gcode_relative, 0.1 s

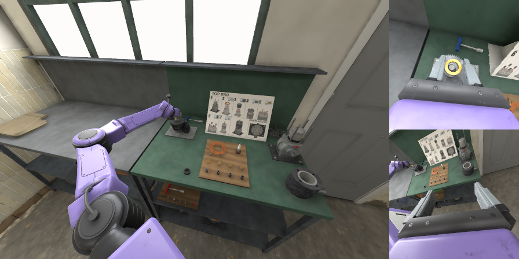R 315 -277 397, 66 56 -50, 53 -82 -21, 94. L 588 668 153, 69 41 -60, 51 -86 0, 41. Head 43 38. Camera 114 59 609, 58 54 -61, 68 -73 0

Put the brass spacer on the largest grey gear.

T2 G91 G1 X0.5 Y1.5 Z-4.0 A-0.3 B0.4 C0.0 S24.9
